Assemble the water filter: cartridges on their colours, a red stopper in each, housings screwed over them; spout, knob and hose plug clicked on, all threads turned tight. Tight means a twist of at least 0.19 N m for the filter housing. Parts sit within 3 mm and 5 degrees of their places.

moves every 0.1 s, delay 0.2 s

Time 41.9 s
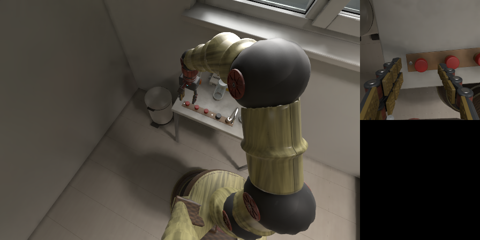C564 R512678371500600500588500452060e534544291

Re499503503
hold
hold
R500506498500500500484
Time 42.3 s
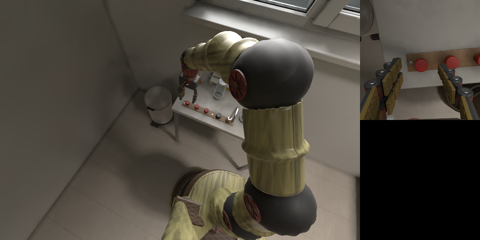C564 R512677371500600500588500452060e534544290

R501513496
R501518496
R501515498
R500509498
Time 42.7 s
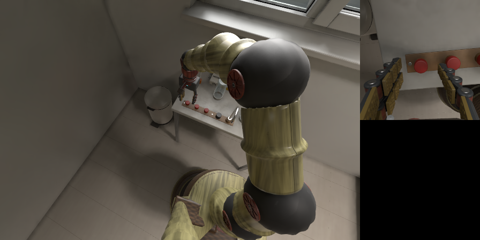C564 R512680371500600500588500452060e533545291

hold
hold
R501498499
hold
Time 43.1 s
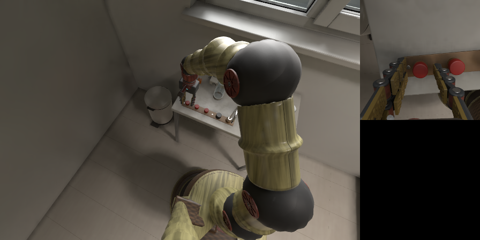C564 R512684370500600500588500452044e533547293

hold
hold
R500498499500500500473
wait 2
R501499499
hold
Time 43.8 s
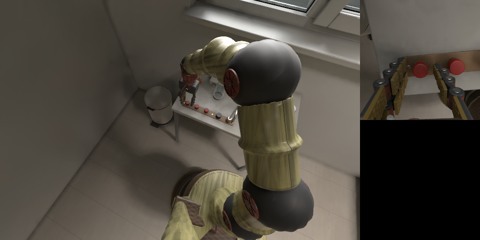C564 R512684370500600500588500452044e533547293

hold
hold
hold
hold
